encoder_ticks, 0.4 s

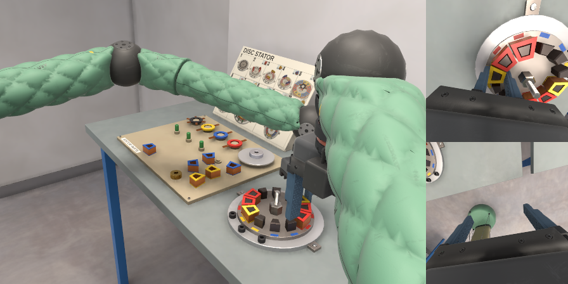R joints 108 76 -85 122 -75 106 -132, 586 -430 1124, 0 0 -100, 0 -100 0, 110. L joints 97 8 -104 72 100 -80 -43, 883 -139 892, 0 0 -100, -97 26 0, 31. Torso joints 586. Camera 245 -657 1437, 52 73 -44, 82 -57 2
3271,2908,1082,3431,1197,3256,550,110,3146,2140,870,2863,3185,1141,1558,31,586

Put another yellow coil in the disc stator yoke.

3272,2908,1082,3431,1197,3256,550,110,3147,2140,870,2862,3186,1139,1557,46,586
